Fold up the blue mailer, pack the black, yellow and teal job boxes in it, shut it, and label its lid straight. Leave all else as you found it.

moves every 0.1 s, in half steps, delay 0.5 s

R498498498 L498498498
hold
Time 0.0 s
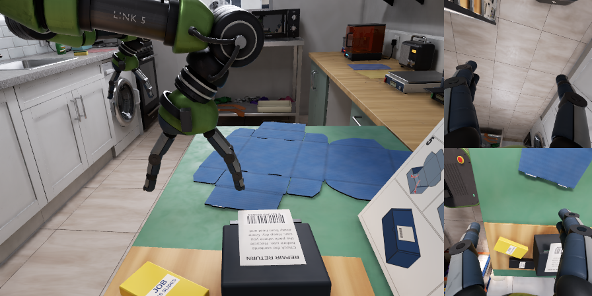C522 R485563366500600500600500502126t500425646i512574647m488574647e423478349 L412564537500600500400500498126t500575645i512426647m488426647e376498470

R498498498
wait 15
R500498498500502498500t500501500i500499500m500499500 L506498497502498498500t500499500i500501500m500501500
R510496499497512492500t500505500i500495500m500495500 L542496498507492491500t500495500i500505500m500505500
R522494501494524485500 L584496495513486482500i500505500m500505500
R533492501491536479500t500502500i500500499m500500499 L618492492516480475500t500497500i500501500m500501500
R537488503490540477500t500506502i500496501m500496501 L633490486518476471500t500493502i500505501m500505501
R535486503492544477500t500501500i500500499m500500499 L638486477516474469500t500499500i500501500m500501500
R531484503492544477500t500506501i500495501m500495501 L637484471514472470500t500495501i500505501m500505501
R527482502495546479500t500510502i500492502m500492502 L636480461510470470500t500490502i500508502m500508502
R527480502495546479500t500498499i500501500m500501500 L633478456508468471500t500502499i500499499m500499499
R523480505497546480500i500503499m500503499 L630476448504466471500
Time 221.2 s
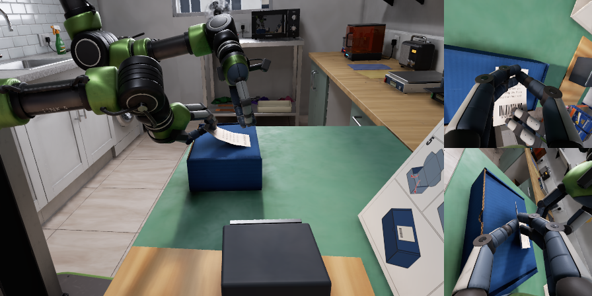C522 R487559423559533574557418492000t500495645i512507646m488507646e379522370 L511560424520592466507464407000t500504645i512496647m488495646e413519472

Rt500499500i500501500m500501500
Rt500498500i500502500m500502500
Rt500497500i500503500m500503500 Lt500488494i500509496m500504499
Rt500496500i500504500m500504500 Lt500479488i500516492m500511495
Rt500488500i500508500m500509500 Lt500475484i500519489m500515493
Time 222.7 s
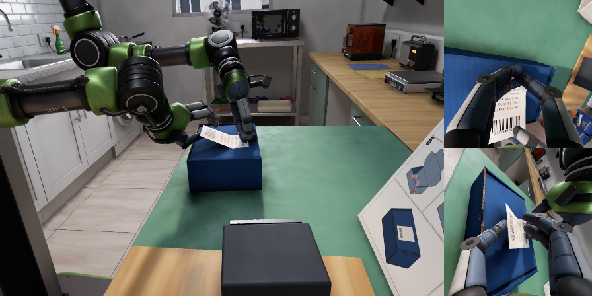C522 R487559423559533574556418492023t500477645i512517647m488517647e379522370 L511566422521591465506463407000t500502643i512500645m488500643e413519472

Rt500503500
Rt500503500
R492500501
R484502500t500502499
R474502500
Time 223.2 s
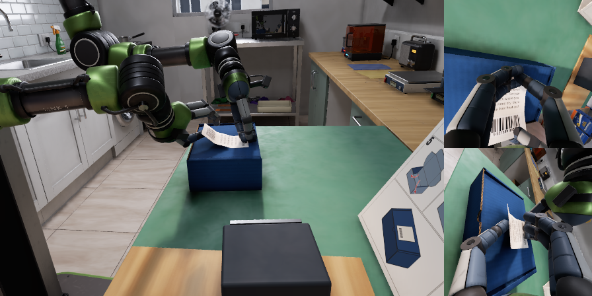C522 R488559423559533574557418492022t500479646i512517647m488517647e380521370 L511566422521591465506463407000t500502643i512500645m488500643e413519472

R464500499
R440494491
R419488476
R415478448t500499500
R427472430 Lt500479487
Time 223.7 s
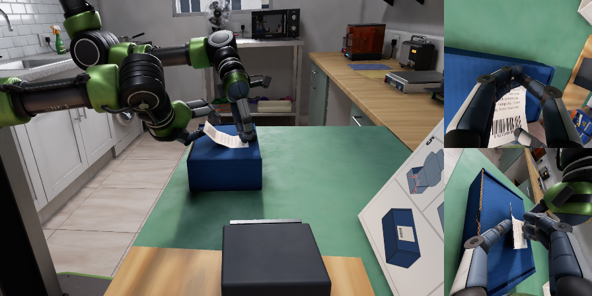C522 R487559423559533574557418492018t500482646i512517647m488517647e378522370 L511566422521591465507463407000t500502643i512500645m488500643e413519472

R451474441
hold
hold
Lt500481489i500514492m500510495
Lt500487493i500509495m500505497
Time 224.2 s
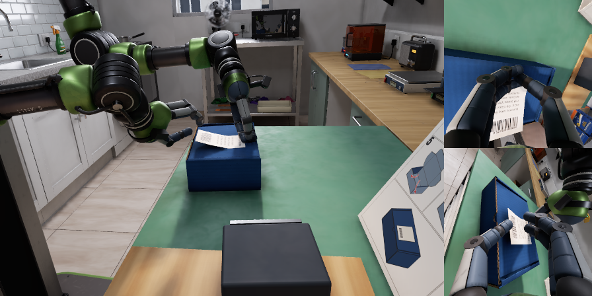C522 R475557418559533574557418492018t500482645i512517647m488517647e365522368 L511566422521591465506463407000t500501642i512500645m488501643e413519472

Lt500493497i500504498m500501500
Lt500499500i500499500m500495502
Lt500502501i500498501m500493503
R500500500 Lt500497499i500502499m500497502
R502502500 Lt500487493i500510495m500504498
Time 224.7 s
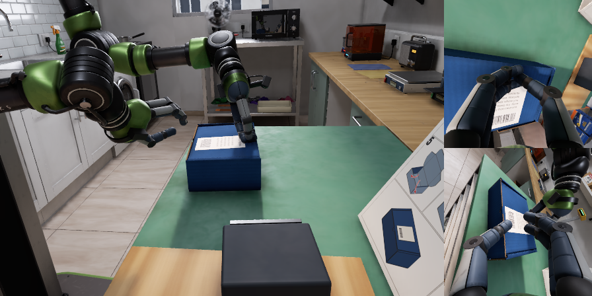C522 R471554412559533574557418492018t500482645i512517647m488517647e361522368 L511566422521591465507463407000t500502643i512499645m488501643e413519472

Lt500478486i500517490m500511494
Lt500477485i500517490m500512493
Lt500478487m500512494
R498498500 L496508503
R498498500 Li500516491m500512494
hold
R497494492t500494501i500506500m500506500 L486508504
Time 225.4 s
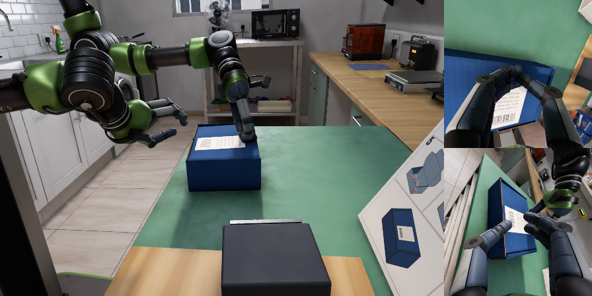C522 R471554412559533574557418492018t500482645i512517647m488517647e362522368 L511566422521591465507463407000t500501642i512500644m488501642e413519472

R495486481 L468508503t500482489i500514493m500510495
R491478467t500495500 L450508504t500488493i500509496m500505498
R488474461i500502500 L438508501500500500500t500494497i500504498m500501500
R486472458 L434508502
R486472458 L431508500t500484491i500513493m500508496
R487470455 L434508502t500479487i500517491m500512494
R489470455 L434508502i500517491
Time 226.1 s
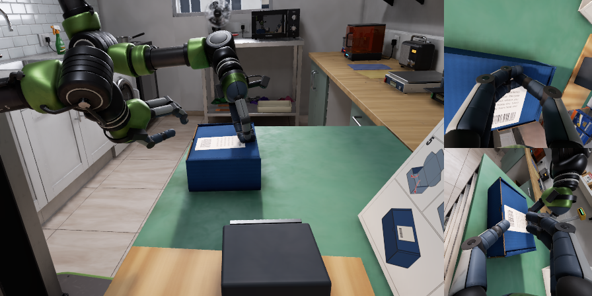C522 R471553410559533574557418492029t500476646i512523647m488522647e361522368 L509566422521591465507463407000t500501642i512500645m488501643e410520472

R489470455 L434510504
R489470457 L432510504
R490474463 L442500503
L458484502
L476476500505502503500t500483490i500512493m500509495
